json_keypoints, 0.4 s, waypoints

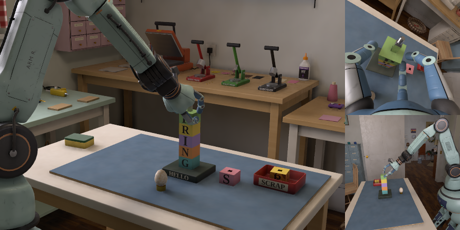R 545 -162 212, 79 -6 -61, -8 -100 -1, 48, tips 0 -66 146, 13 8 147, -13 8 147. Base. Camera -663 -801 586, 83 49 -27, 51 -86 1
{"arm": {"points": [450.5, -154.7, 286.0, 547.7, -128.3, 212.5, 542.0, -196.2, 212.1], "thumb": [0.0, -65.8, 146.4], "index": [12.6, 8.2, 146.6], "middle": [-13.1, 8.0, 146.5]}, "base": [0.0, 0.0, 0.000]}

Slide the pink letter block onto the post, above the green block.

{"arm": {"points": [397.4, -172.6, 297.0, 494.6, -146.0, 223.5, 489.2, -213.8, 223.2], "thumb": [0.0, -65.1, 146.7], "index": [13.1, 8.8, 146.5], "middle": [-13.2, 7.9, 146.5]}, "base": [0.1, 0.2, 0.000]}
